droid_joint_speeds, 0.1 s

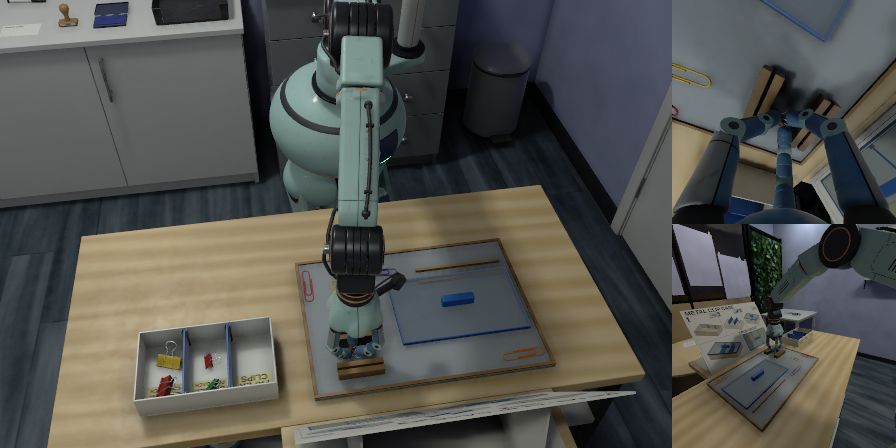R joints 33 55 66 3 55 -8, 527 -350 32, -1 0 -100, 89 -45 -1, 10, tips 0 -13 147, 10 6 146, -13 8 147. Torso joints 309. Base. Camera 1047 -711 982, -59 37 -72, 54 84 -1

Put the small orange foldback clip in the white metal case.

[0.00, 0.00, 0.00, 0.00, 0.00, 0.00, 1.00, 0.000, 0.000, 0.000, 0.000, 0.000, 0.000, 0.000, 0.000, 0.000, 0.000, 0.000, 0.000, 0.00]
